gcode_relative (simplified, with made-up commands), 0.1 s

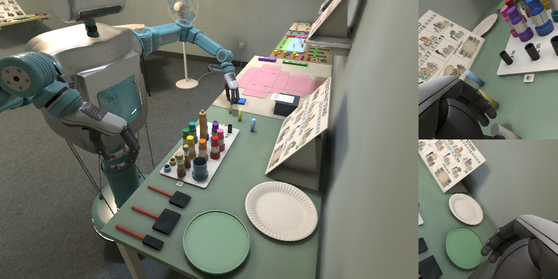R 488 -333 1073, 0 0 -100, 92 39 0, 36, tips 15 21 124, 22 72 125, 4 72 125. L 454 432 839, 0 0 -100, -80 61 0, 26, tips 15 -26 124, 21 -68 125, 4 -67 125. Base. Camera 854 -592 1419, -37 71 -61, 89 45 -1

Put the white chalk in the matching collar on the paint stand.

T1 G91 G1 X0.0 Y0.0 Z0.0 A0.0 B0.0 C0.0 S36.4
T2 G91 G1 X-0.2 Y0.1 Z-4.3 A0.0 B0.0 C0.0 S18.8
T2 M100 (thumb) 0.0 -1.7 0.0
T2 M100 (index) 0.0 1.5 0.0
T2 M100 (middle) 0.0 1.7 0.0
